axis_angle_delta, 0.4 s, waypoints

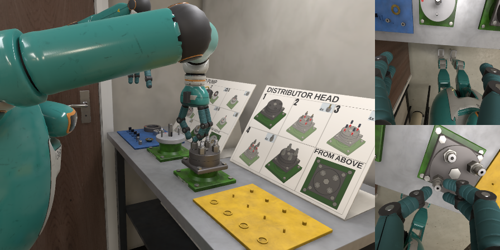R 513 -45 134, 0 1 -100, 42 -91 -1, 15, tips 0 -17 146, 12 16 146, -12 15 146. L 432 173 275, 0 0 -100, 0 -100 0, 126, tips 0 75 145, 12 -74 147, -12 -74 147. Base. Camera 109 -726 355, 48 85 -23, 87 -49 2

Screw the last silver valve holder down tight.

right position: 0.4 -0.4 -0.1; rotation: 0.00 -0.01 1.00 51.2; gripper: 1.5; thumb: 0.0 -0.1 0.0; index: 0.0 0.1 0.0; middle: 0.0 -0.1 0.0
left position: 0.0 0.0 0.0
